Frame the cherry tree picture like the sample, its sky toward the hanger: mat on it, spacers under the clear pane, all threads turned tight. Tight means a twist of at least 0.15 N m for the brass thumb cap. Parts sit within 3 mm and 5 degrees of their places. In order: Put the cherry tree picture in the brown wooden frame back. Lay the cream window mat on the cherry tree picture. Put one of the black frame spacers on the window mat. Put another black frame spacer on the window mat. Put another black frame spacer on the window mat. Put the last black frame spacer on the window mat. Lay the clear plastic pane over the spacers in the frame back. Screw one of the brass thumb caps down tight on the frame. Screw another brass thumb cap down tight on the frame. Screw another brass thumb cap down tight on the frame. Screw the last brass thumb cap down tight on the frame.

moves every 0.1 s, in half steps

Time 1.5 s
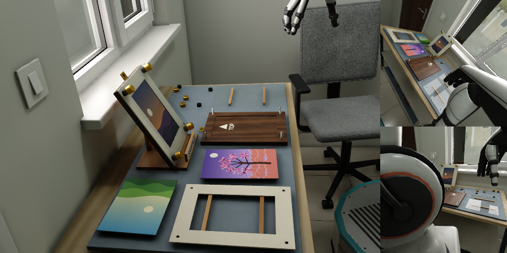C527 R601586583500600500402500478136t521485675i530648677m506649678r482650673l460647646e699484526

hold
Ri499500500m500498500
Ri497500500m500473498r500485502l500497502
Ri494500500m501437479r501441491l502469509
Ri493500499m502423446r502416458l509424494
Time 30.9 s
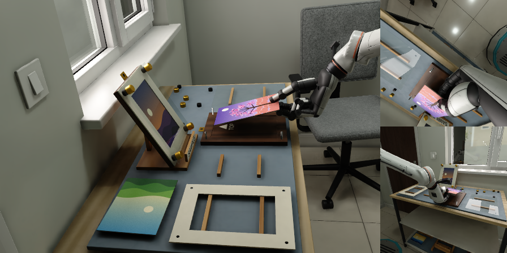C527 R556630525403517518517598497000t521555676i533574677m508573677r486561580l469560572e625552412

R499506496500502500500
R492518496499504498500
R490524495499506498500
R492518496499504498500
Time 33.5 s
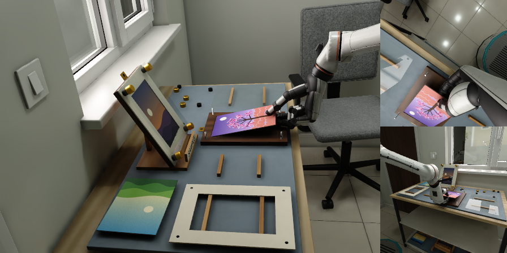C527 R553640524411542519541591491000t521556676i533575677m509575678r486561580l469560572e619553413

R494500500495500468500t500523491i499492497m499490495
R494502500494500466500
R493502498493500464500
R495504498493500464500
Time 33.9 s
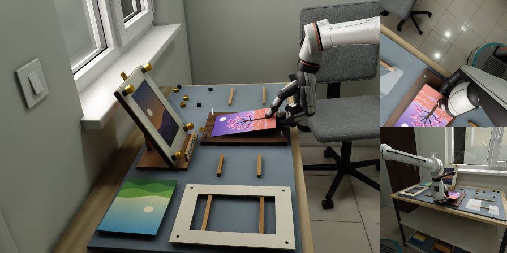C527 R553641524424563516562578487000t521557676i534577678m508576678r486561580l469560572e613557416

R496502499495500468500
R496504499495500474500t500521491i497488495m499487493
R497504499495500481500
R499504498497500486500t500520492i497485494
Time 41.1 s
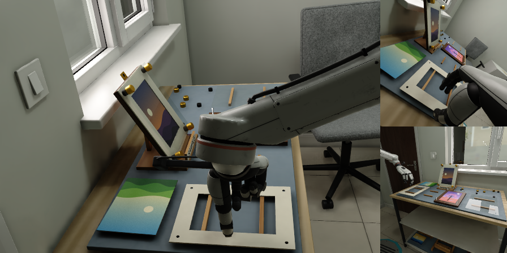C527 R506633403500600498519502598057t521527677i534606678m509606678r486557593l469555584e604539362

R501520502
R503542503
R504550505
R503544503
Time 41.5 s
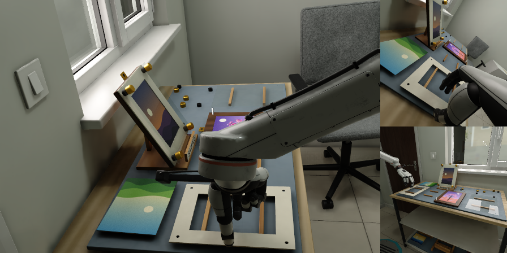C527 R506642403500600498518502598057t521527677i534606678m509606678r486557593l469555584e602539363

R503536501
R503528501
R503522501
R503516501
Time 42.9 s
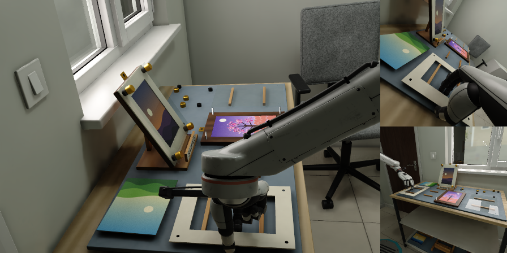C527 R506649403500600499519501598040t521536677i534597678m509598678r486557593l469555584e599541363

Rt500505500i500494500m500494500
Rt500500499i500494500m500494500
Rt500503499i499498499m500498499
Rt501510498i499497499m500497498r500501498l501501498
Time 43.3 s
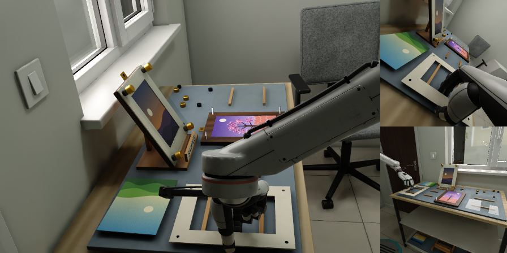C527 R506649403500600499519501598037t521535677i534593679m509593679r486557593l469555584e599540363

Rt501517496i499495498m500496497r500500496l501501496
Rt501517496i499494498m500494497r500500496
Ri499492498m499493498r500500496l501501496
Rr500500496l501501497
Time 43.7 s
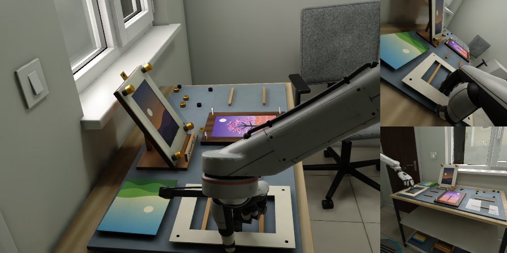C527 R506649403500600499519502598034t521538676i534594678m509594678r486557589l470556580e599541363

Rr500500496l501501497
Rr499501496l500501497
Rr499501496l500501497
R503492501
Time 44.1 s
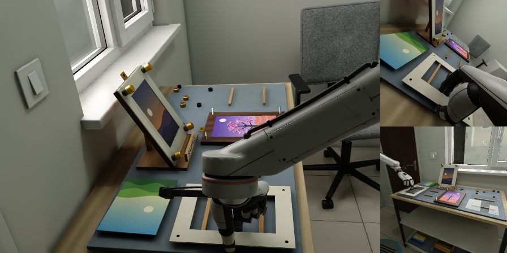C527 R506649403500600499519502598034t521538676i534594678m508594678r486558584l470558576e599541363

R503478503r500501497l500501497
R509458507
R516436515
R522434537r500502498l500500499
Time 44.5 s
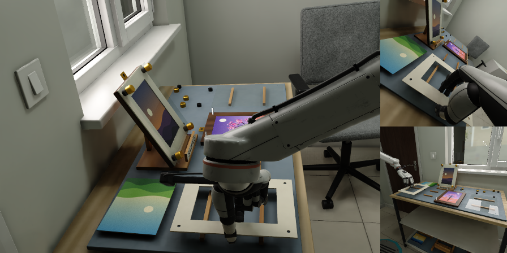C527 R508641405500600498519502598034t521538676i534594678m508594678r486558581l469559573e604539363

R528456564
R530482589
R530496602m500492497r499502499
R531500604
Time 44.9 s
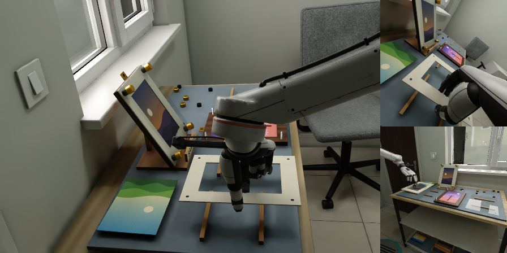C527 R514635423500600497518503598034t521538676i534594678m508594678r486560580l469559572e608538366

R533500603
R531498604
R530498602
R532498606
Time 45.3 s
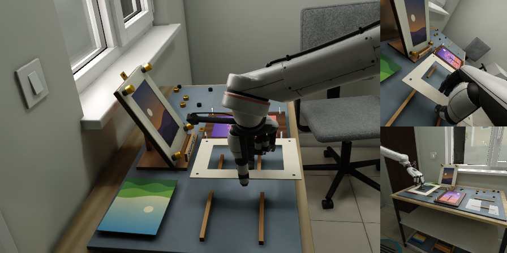C527 R520635445500600497518503598034t521538676i534594678m509594678r485561579l469559572e609538371

R532500606
R529498604
R529500604
R530500602
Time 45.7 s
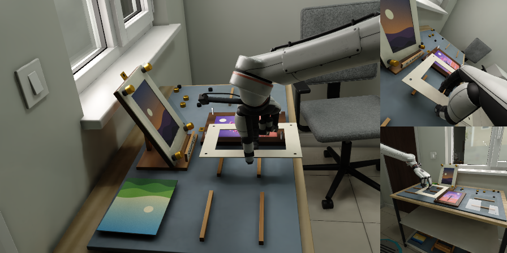C527 R527635468500600497518503598034t521538676i534594678m509594678r485561579l469559572e606540378

R531500604
R530498600
R526500590
R524502578
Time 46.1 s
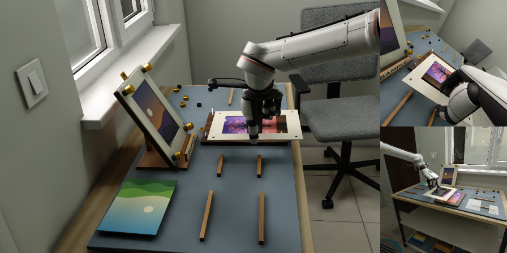C527 R533635489500600497518503598034t521538676i534594678m509594678r485561579l469559572e604543388

R519506563
R514508550
R513510547
R514508538
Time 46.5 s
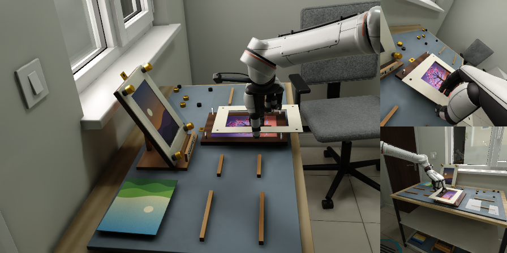C527 R537637502500600497519503598034t521538676i534594678m509594678r485561579l469559572e602547395

R509504524
R505500515
hold
hold
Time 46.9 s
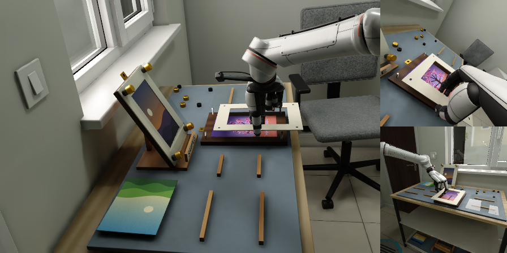C527 R538638506500600497519503598034t521538676i534594678m509594678r485561579l469559572e601548397

hold
R501498497502500499500
R499498498
R483498500504500501500
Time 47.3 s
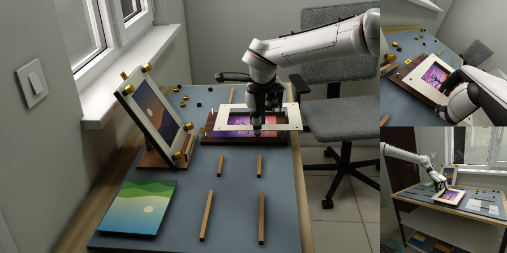C527 R538638506500600498519502598034t521538676i534594678m509594678r485561579l469559572e601548397

R467498503
R459500504504502499500
R457498505506502498500
R467502503
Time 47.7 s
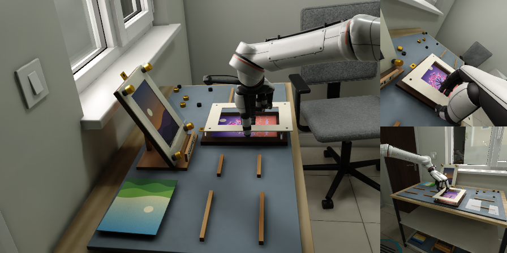C527 R529639508501600501519499598034t521538676i534594678m509594678r485561579l469559572e596551399

R484504502503500501500
R496508499
R499510498
R501514497
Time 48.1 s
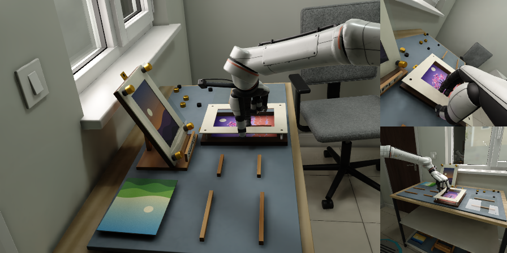C527 R527641508500600502520498598034t521538676i534594678m509594678r485561579l469559572e594553400

R501510497
R501504497
hold
hold
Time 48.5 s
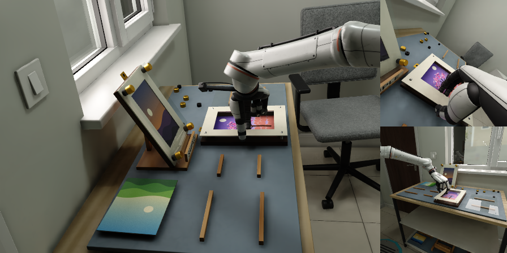C527 R527643508500600502519498598034t521538676i534594678m509594678r485561579l469559572e594553400

hold
hold
hold
R503496497
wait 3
R501506497
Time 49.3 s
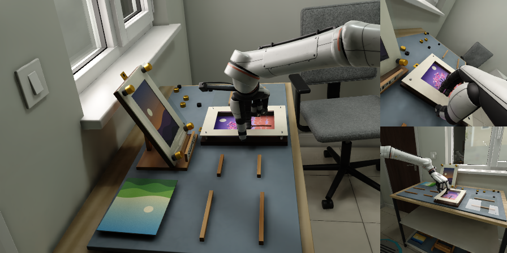C527 R527643508500600502519498598034t521538676i534594678m509594678r485561579l469559572e594553400

R501514497
hold
hold
hold
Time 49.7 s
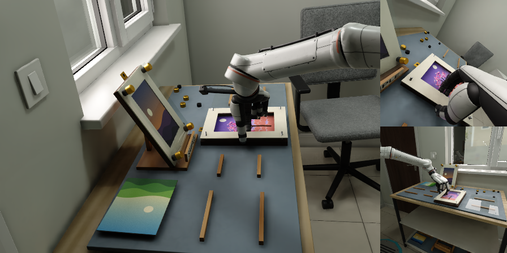C527 R527645508500600502519498598034t521538676i534594678m509594678r485561579l469559572e594553400

R501498497t501507499i499496499m500496499
Rt500499500i500499500m500499500
Ri500501500m500501500
Rt500499500i500502500m500502500
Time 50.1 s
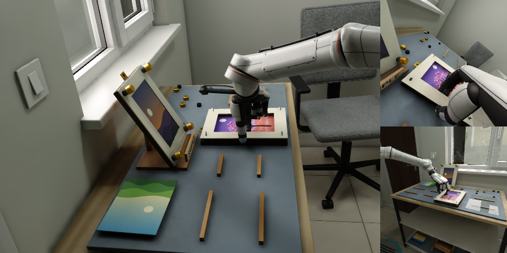C527 R527645508500600502519498598037t521537676i534595678m509595678r485561579l469559572e594553400

Rt500498500i500502500m500502500
R501498497t500497500i500503500m500503500
Rt500495500i500505500m500506500r500498505l501498503
Rt500497500l501496505
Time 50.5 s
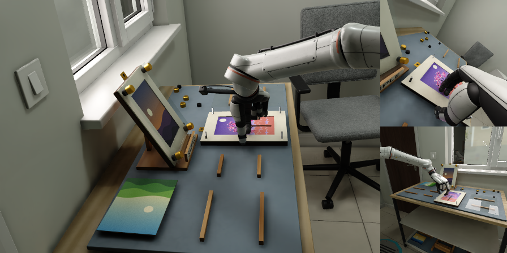C527 R527645508500600502519498598046t521533676i534600678m509600678r486560582l469558574e594553400

Rr500497510l500499506
Rm500501500r500499506l500499504
R502496499r500500505l501500502
R502494499m500499500r500500503l501500502
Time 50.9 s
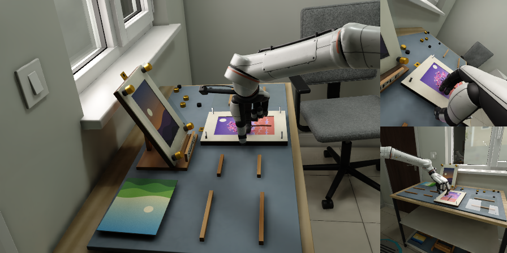C527 R527645508500600502519498598048t521532676i534601678m509602678r486558590l469556579e594553400

R501492497r500500503l501500502
R501492497r500500503l500500502
R501492497r500499502l500500502
Rr500499502l501500502
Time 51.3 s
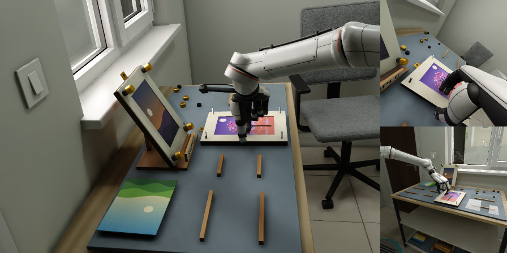C527 R527644508500600502519498598048t521532676i534601678m509601678r486558593l469556582e594553400

Rl501500502
Rl501500502
Rl500499502
R502488499
R502470499
R498450490500498500500
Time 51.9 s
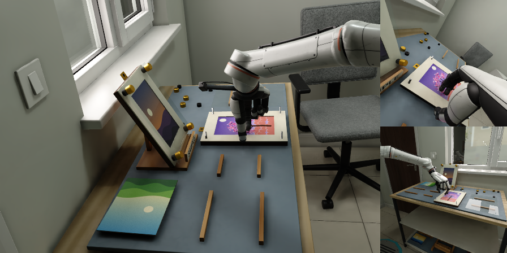C527 R527641508500600502520498598048t521532676i534601678m509601678r486557594l469555585e595553399

R495436474500494500500
R489446446500490500500i500499500
R485470416500484500500
R480490397497480499500t501502500i500498500m500498500l501500499
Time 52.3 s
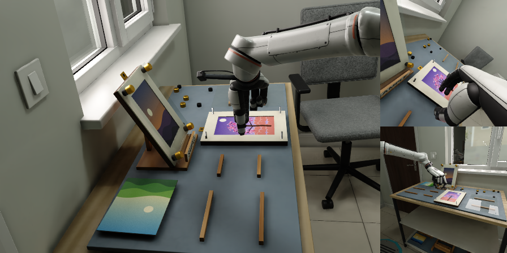C527 R524631497500600502512498599047t521532676i534601678m509601678r486557594l469555585e599547391

R478494391497478499500t501501501m500499500l501500500
R476494392497478499500t500501500i500498500m500499500
R476494392497478499500t500501500i500499500m500499500
R476494394496478501500
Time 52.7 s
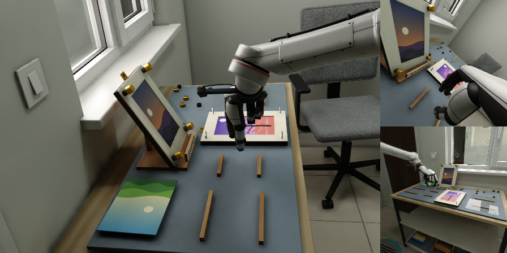C527 R519630473501600502495498600044t521534677i534599678m509600678r486557594l470555585e606540379

R476496394496478501500t500501500m500499500
R476496392496478499500t500502500i500498500m500499500
R476496392496478499500t500505499i500496499m500497499r500500498l500501498
R476494394496478499500t500502500i500498500m500499500r500500499l500501500
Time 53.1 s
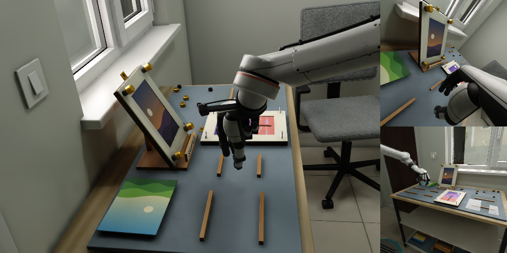C527 R514629450500600501479499598040t522536676i534597678m509598678r486557594l470555584e613537370

R476494394496478499500m500499500r500500501
R476496392496478499500i500499500r500500501
R476496394496478499500i500500499m500499500
R478494397496480499500t500502500i500498500
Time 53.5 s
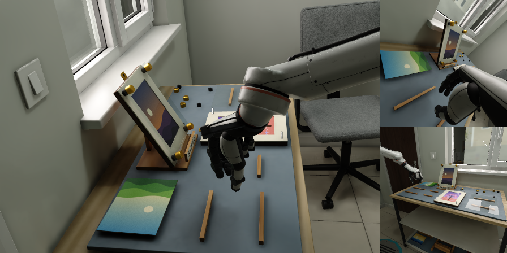C527 R509628427501600500463500593038t521536677i534595678m509597678r486557594l470556585e619535365

R479496401496480499500t500501500i500500501m500499500
R481496418496484501500i500500501
R486498439496488501500
R491498463497492499500i500500499
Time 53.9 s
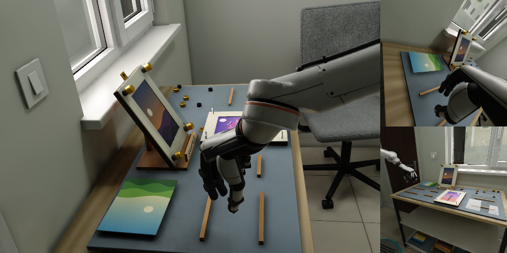C527 R505628409501600500453501588037t522538677i534595679m509596678r486557594l470556585e622535362

R496498484497496499500
hold
R501498502
hold
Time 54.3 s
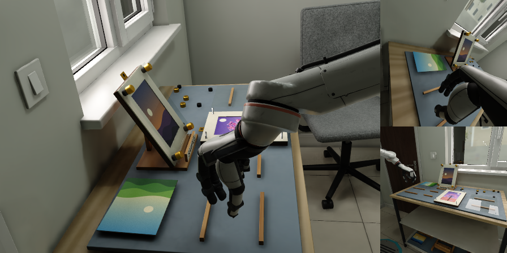C527 R504628407501600499451502587037t522538677i534595678m509596678r486557594l470556585e622535362

hold
hold
R501500502
hold
R501500502
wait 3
B500497500
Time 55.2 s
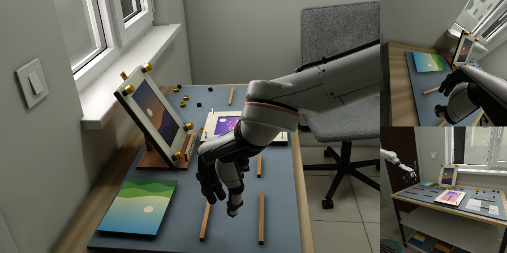C527 R504628407501600499451502587037t522538677i534595678m509596678r486557594l470556585e622535362

B499491500
B498484500
B497478500
B497472500
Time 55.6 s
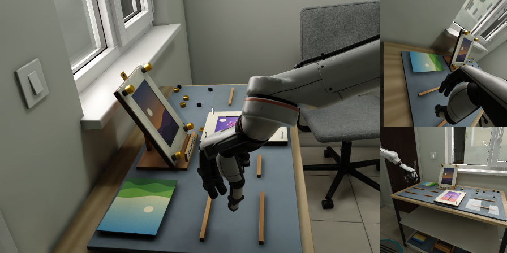C527 R505628413501600499451502587037t522538677i534595678m509596678r486557594l470556585e623535368

B496465500
B495459500
B495454500
B495450500
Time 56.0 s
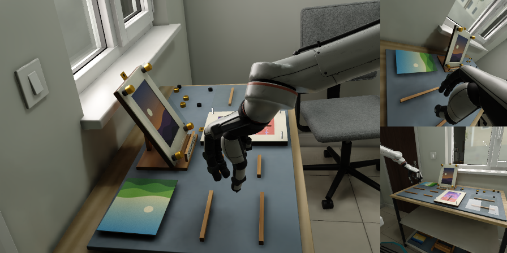C527 R509628430501600499451502587037t522538677i534595678m509596678r486557594l470556585e627535385

B494445500
B493441500
B492438500
B492435500
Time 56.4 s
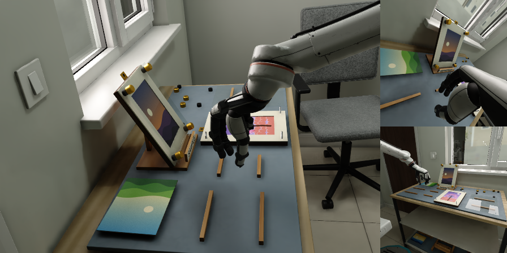C527 R514628455501600499451502587037t522538677i534595678m509596678r486557594l470556585e632535410

B492431500
B492429500
B492429500
B492429500
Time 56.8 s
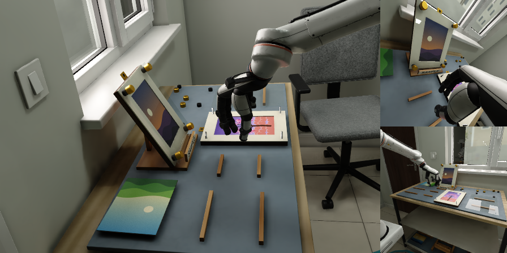C527 R520628486501600499451502587037t522538677i534595678m509596678r486557594l470556585e638535440

B492429500
B492428500
B492429500
B492431500
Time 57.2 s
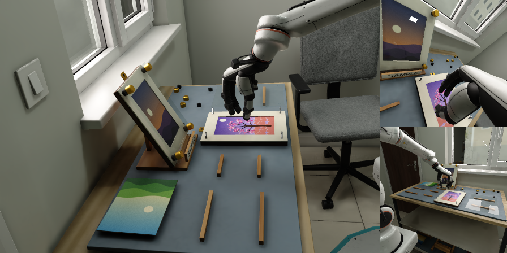C527 R527628517501600499451502587037t522538677i534595678m509596678r486557594l470556585e645535471

B492434500
B492436500
B493439500
B494444500
